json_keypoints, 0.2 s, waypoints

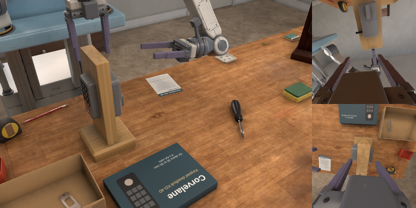R 714 9 321, 0 0 -100, 0 -100 0, 68. L 682 197 262, -10 -98 15, 99 -8 9, 80. Camera 1365 -194 649, -69 41 -60, 52 86 -1
{"right": {"points": [713.8, 8.5, 440.6, 713.9, 52.5, 320.6, 713.9, -35.5, 320.6]}, "left": {"points": [693.5, 315.5, 244.3, 731.4, 193.2, 266.7, 632.2, 201.6, 257.3]}}

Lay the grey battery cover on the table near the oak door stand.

{"right": {"points": [713.6, 8.2, 441.3, 713.5, 52.2, 321.3, 713.6, -35.8, 321.4]}, "left": {"points": [710.1, 272.2, 193.9, 755.5, 152.6, 217.0, 655.6, 155.8, 213.4]}}
